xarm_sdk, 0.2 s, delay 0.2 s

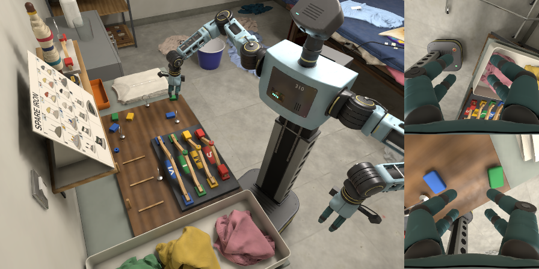R 231 -591 125, 1 -8 -100, -75 -66 4, 43, tips 18 -29 131, 19 30 131, -19 30 131, -19 -30 131. L 359 379 292, 0 0 -100, 100 0 0, 54, tips 18 35 131, 19 -35 131, -19 -34 131, -19 35 131. Base. Camera 922 362 1091, -46 -48 -75, -74 68 2
right.set_servo_cartesian([231.1, -591.0, 125.4, 177.6, -3.7, -48.6])
right.set_gripper_position(329)
right.move_thumb(18.2, -29.3, 130.6)
right.move_index(18.6, 30.1, 130.7)
right.move_middle(-18.6, 30.0, 130.6)
right.move_ring(-18.6, -29.9, 130.8)
left.set_servo_cartesian([359.1, 378.7, 292.4, -179.8, 0.1, 89.7])
left.set_gripper_position(412)
left.move_thumb(18.4, 35.3, 131.1)
left.move_index(18.6, -35.0, 130.8)
left.move_middle(-18.6, -34.4, 130.8)
left.move_ring(-18.6, 35.0, 131.0)
base.move(0.0, 0.0, 0.0)

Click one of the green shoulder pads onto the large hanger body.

right.set_servo_cartesian([199.2, -651.5, 72.4, 176.2, -4.3, -34.1])
right.set_gripper_position(334)
right.move_thumb(18.2, -29.3, 130.7)
right.move_index(18.6, 30.4, 130.7)
right.move_middle(-18.6, 31.1, 130.7)
right.move_ring(-18.6, -29.6, 130.9)
left.set_servo_cartesian([358.8, 378.2, 292.4, -179.8, 0.0, 89.7])
left.set_gripper_position(415)
left.move_index(18.6, -35.7, 130.9)
left.move_middle(-18.6, -34.7, 130.8)
left.move_ring(-18.6, 34.8, 130.4)
